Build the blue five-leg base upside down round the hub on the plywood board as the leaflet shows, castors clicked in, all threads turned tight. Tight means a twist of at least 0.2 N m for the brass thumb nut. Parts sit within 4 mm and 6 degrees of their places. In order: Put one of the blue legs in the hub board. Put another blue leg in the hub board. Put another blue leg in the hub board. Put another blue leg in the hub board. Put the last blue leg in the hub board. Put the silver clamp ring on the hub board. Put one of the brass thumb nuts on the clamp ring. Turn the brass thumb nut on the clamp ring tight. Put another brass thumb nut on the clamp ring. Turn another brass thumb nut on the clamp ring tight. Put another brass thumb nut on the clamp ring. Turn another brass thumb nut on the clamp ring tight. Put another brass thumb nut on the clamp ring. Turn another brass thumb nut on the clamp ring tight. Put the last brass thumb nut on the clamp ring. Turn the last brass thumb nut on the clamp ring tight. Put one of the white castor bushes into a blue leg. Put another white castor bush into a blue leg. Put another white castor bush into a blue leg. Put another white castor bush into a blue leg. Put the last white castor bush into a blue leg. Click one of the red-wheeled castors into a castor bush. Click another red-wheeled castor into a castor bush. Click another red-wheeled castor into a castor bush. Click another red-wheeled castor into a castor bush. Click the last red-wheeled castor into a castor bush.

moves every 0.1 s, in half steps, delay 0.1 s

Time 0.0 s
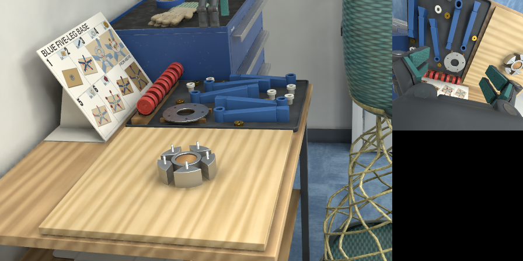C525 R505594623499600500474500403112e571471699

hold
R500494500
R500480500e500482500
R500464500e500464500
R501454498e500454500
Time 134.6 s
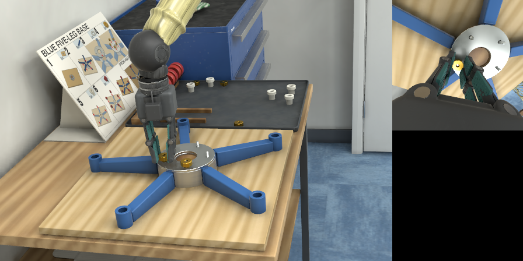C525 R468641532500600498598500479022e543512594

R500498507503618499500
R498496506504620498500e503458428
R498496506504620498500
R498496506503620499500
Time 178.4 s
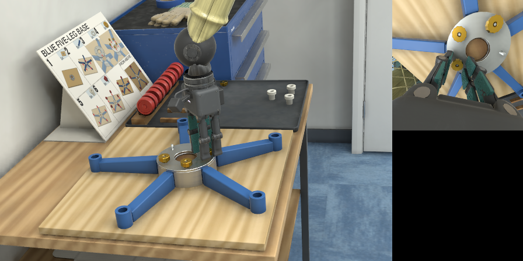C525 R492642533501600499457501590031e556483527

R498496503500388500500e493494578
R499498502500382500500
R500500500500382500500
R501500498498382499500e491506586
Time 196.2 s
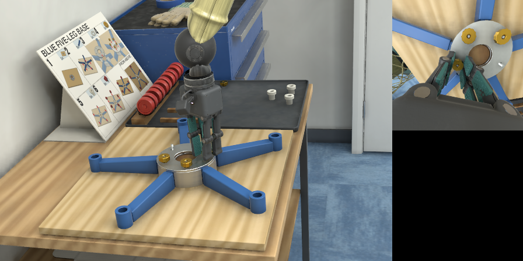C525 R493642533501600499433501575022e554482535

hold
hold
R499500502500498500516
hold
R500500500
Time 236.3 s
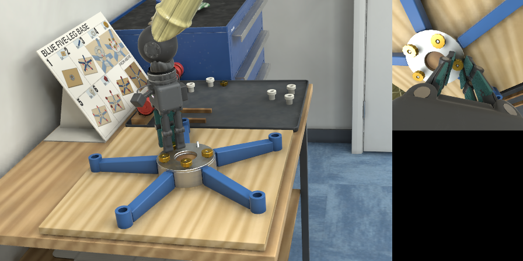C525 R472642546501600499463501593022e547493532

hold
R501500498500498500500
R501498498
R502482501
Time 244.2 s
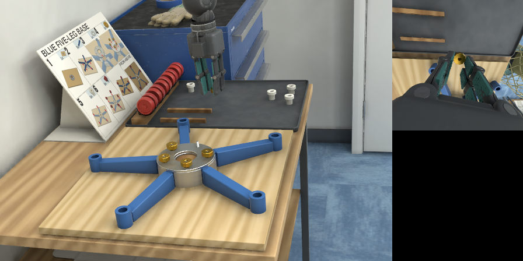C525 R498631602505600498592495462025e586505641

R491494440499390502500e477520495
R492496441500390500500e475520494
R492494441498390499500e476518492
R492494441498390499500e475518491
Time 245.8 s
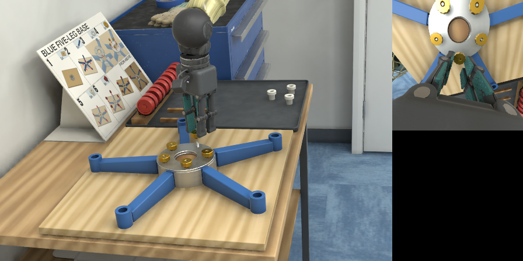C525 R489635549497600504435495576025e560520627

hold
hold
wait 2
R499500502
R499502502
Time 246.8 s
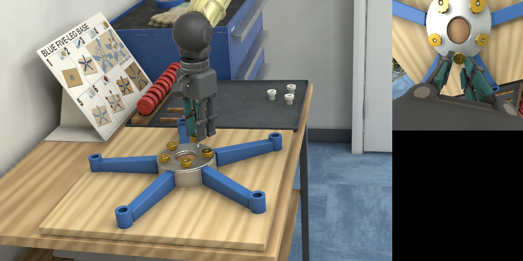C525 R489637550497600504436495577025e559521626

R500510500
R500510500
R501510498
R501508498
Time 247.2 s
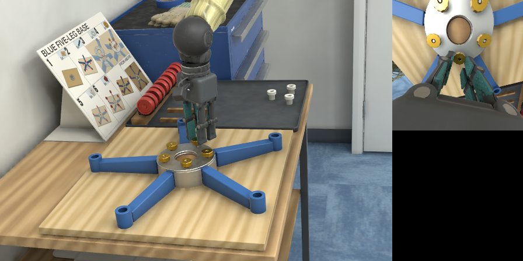C525 R489640550497600504436495576025e558522627

R500500500
hold
hold
hold
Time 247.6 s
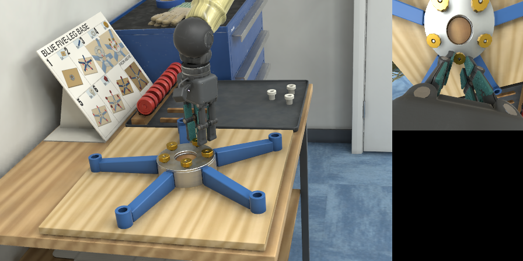C525 R489640550497600504436495576025e558522627

hold
hold
R500500500500500500510
R500500500500500500507
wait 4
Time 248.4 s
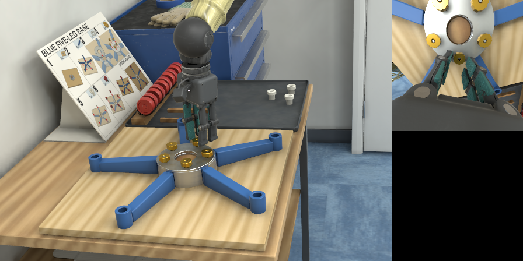C525 R489640550497600504436495576032e558522627

R499500497
R494500494499500497500
R489502491498500496500
R486504489495500497500
R489504491495500497500
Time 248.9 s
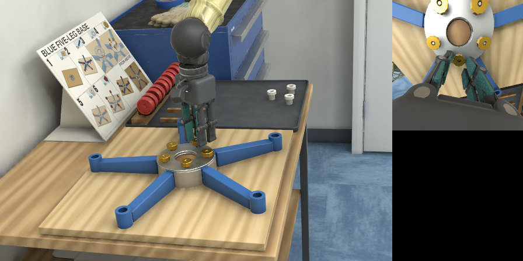C525 R488640549499600503436497576032e557523626

R495504497
R498502499
hold
hold
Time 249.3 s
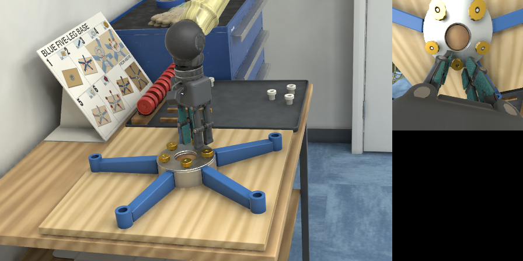C525 R487641548500600501436500576032e556525626

R500498500500500500468
hold
hold
hold
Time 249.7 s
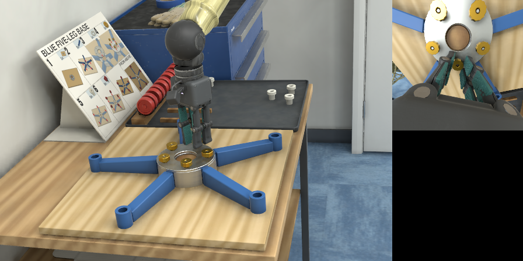C525 R487641548500600500436500576023e556525625

R500500500500514500500
R500500500500554500500e500488493
R500500500500590500500
R500500500502604501500e497474479
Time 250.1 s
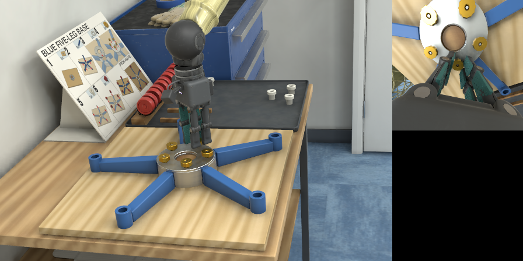C525 R487641548500600500458500591022e556524625

R500500500503608499500
R499500502501608498500e498470477
R499500502503608499500
R499500502503608499500e496466469
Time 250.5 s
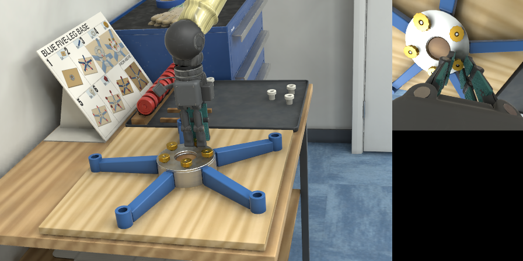C525 R487641547501600499536500593022e556518620

R499500502503608499500
R499500502503608499500e496462462
R499500502503610499500
R499500502503612499500e496458450
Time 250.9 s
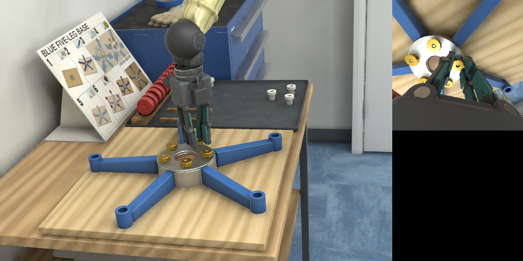C525 R487641547500600499593500537022e555510614

R499500502503612499500
R499498502504612498500
R499498502504614498500e495454433
R498498503503618499500
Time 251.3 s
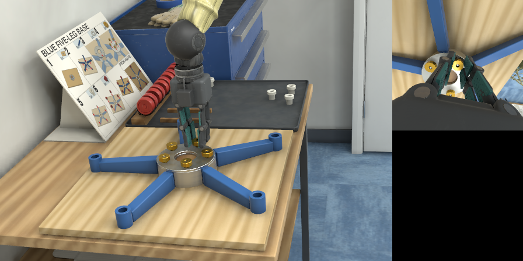C525 R487641547500600499590499456022e554501602

R498498503503618499500
R498498503503618499500e497458415
R498498503503618499500
R498498503503618499500
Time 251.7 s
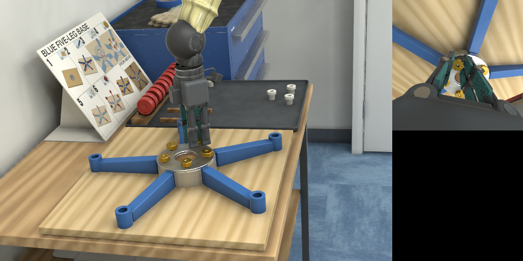C525 R487641547500600498522498403022e553492587

R498496503504618500500e498470406
R498496503504618500500
R497496505503618499500
R497496505503618499500
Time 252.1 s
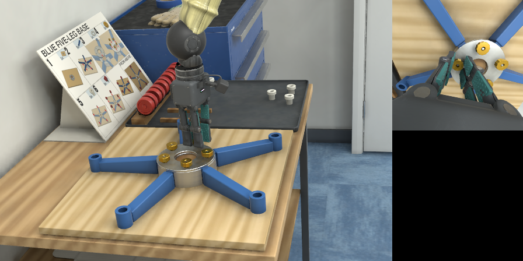C525 R487641547500600499439499421022e553486569

R497496505504618500500
R495496504504618500500
R495496504504618500500e502498407
R495496504504618500500
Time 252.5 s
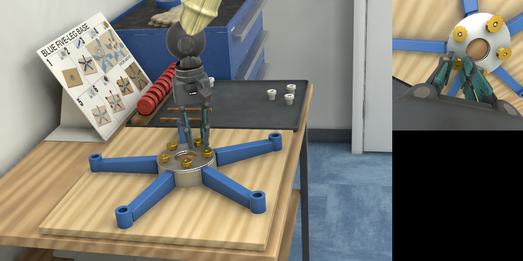C525 R487642547500600499400500498022e552484551

R496494507503618502500
R494494506503616502500
R494494506504606500500e503510424
R494494506504594500500e503506454
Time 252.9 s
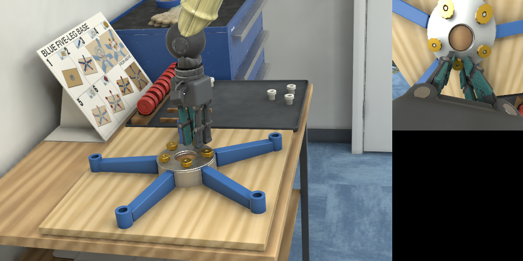C525 R487642547501600499434501575022e552485533

R494494506503566502500e503500481
R494494506502530504500
hold
hold
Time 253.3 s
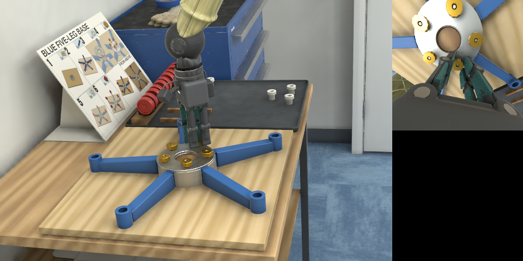C525 R487642547501600499467501595022e552486528

R500500500500500500500
hold
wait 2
R500500500500500500500
hold
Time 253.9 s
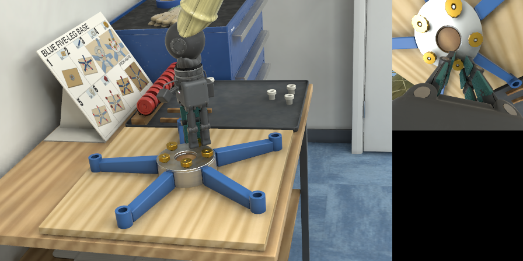C525 R487642547501600499468501595022e552486528

hold
hold
R500500500500498500510
R500500500500498500509
hold
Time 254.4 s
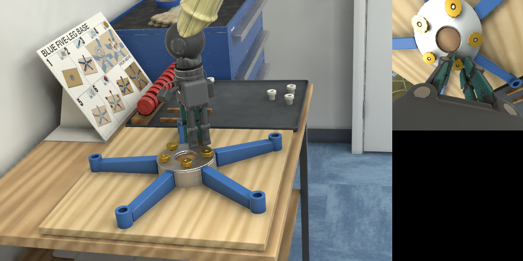C525 R487642547501600499469501595029e552486528

hold
R501500498500498500500
R499498502502464501500
R497496505502416501500
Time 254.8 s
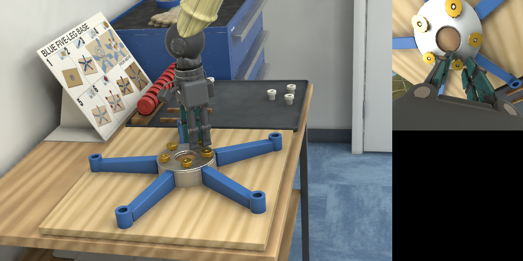C525 R487642547501600499468501595032e552486528

R497496505500388500500
R499498502500382500500e498490589
R500500500500382500500
R500500500498384499500
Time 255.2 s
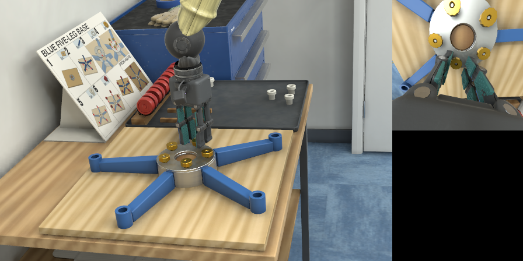C525 R487641548500600501412500548032e552484542

R500500500498384499500
R500500500500382500500
R501500498500382500500e501512585
R502500497498384499500
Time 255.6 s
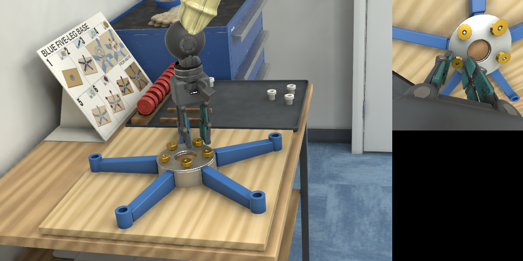C525 R486641548500600500407500462032e552484559

R502502501498384499500
R500502500500382500500
R501500498500382500500e501530588
R501500498498384499500
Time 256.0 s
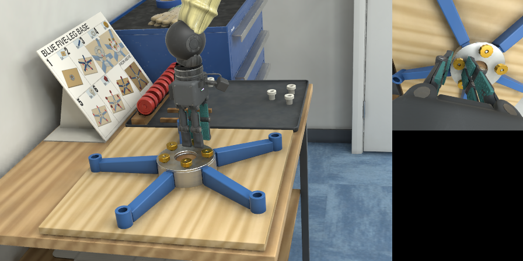C525 R486641548500600500471500404032e553488578

R500500500498384499500
R501502498498382499500e504544580
R502500497499382502500
R501500498499384502500e504546569
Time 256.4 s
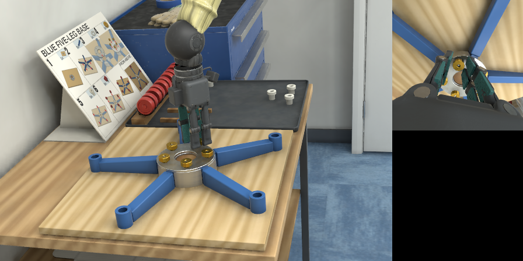C525 R487641548500600500556499417032e553497596

R500500500500384500500
R500502500498386499500
R501500498498390499500e503546552
R501500498500392500500
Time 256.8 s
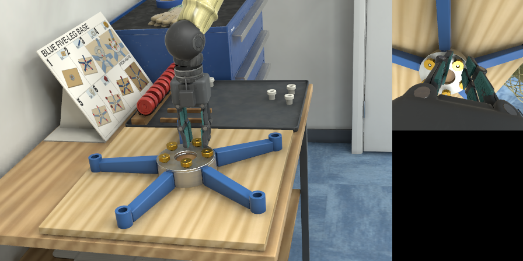C525 R486641548500600500599500489032e554506609

R501500498499392502500e503540537
R499500497497392501500
R500502500498394499500e503538533
R500500500500394500500
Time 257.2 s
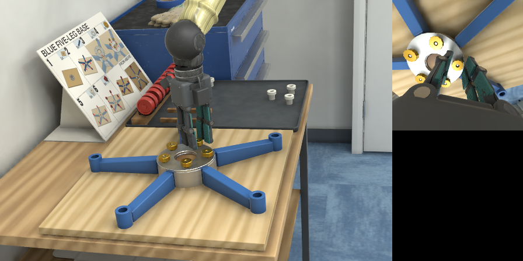C525 R487641547500600500576500565032e555515618

R501500498500394500500e503532525
R501500498500392500500
R500502500498392499500
R500500500497394501500e503528521
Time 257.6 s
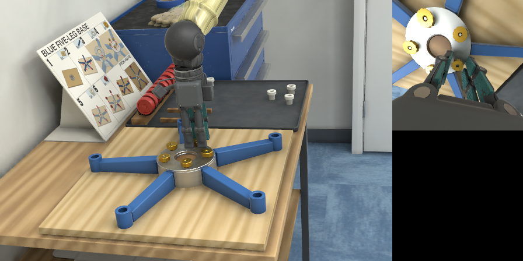C525 R487641548500600501506499600032e556522623

R501500498499396502500
R503500499500420500500e501520513
R499498497500462500500
hold
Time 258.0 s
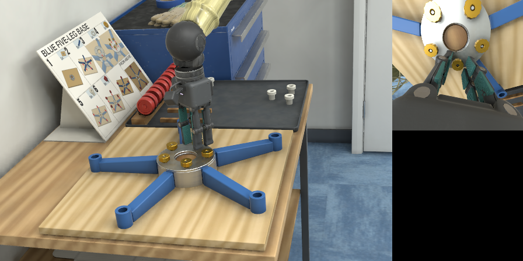C525 R487641548500600501439500579032e556527627

hold
hold
R500500500500500500469
hold
hold
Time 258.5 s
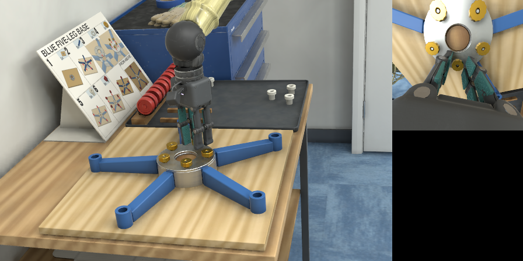C525 R486641548500600501436500576030e556527627

R500500500
R500500500500524500500
R500500500500564500500e498488492
R500500500500594500500
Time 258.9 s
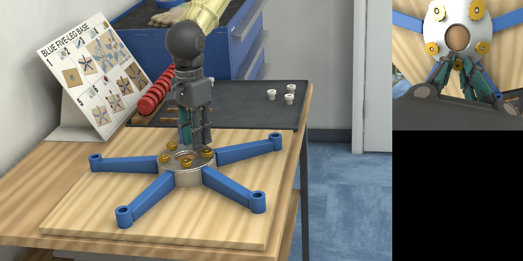C525 R487641548500600500441500581022e556527627

R500500500501604498500e497476482
R500500500501606498500e497476482
R500500500503606499500
R500500500503608499500e496470476
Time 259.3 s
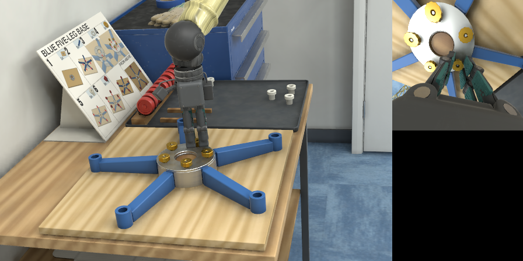C525 R487641548501600500511500599022e556522623

R500500500503608499500
R500500500503608499500e498466470
R500500500503606499500
R500500500503606499500e496462465
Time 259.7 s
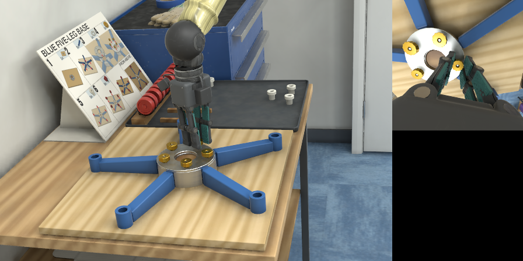C525 R487641548500600499579500561022e555515618

R500500500503608499500
R499498502503610499500e496460455
R499498502501612498500
R499498502501614498500
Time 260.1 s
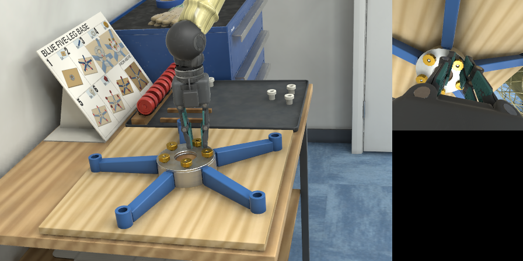C525 R487641547500600499599500484022e555507610

R499498502503614499500e495454437
R499498502504616498500
R499498502503616499500
R499498502503618499500
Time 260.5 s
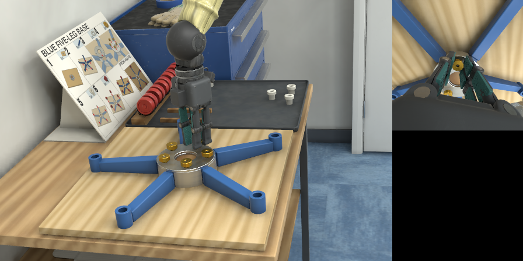C525 R487642547500600499553499415022e554498598

R498498503503618499500e498462416
R498498503503618499500
R498496503503618499500
R498496503504618500500e498470406
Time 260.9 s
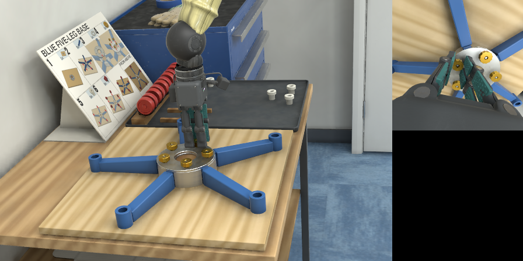C525 R487642547500600498468499405022e553490581

R498496503504618500500
R497496505503618499500
R497496505503618499500
R497496505504618500500
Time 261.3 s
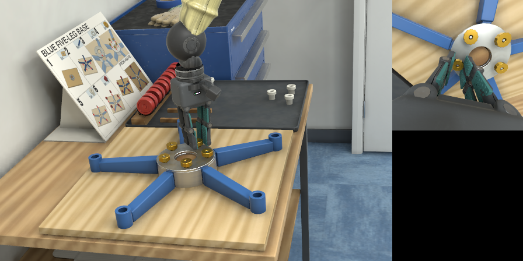C525 R487642547500600499406500465022e552485563

R497496505504618500500e502494407
R497494505504618500500
R497494505504618500500
R496494507504618500500e504508411
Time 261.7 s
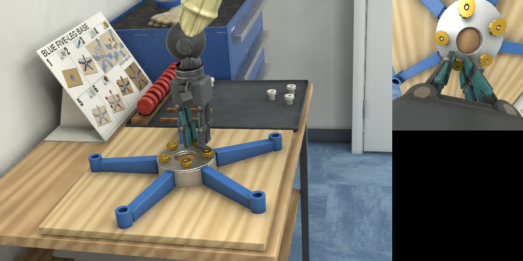C525 R487642547500600499414501551022e552484544

R494494506503604502500e503510424
R496494507503560502500
hold
hold
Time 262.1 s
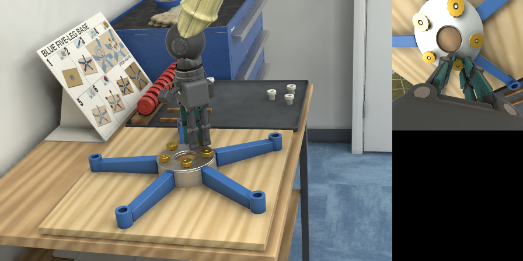C525 R487642547501600499467501594022e552486531

R500500500500500500500
hold
hold
hold
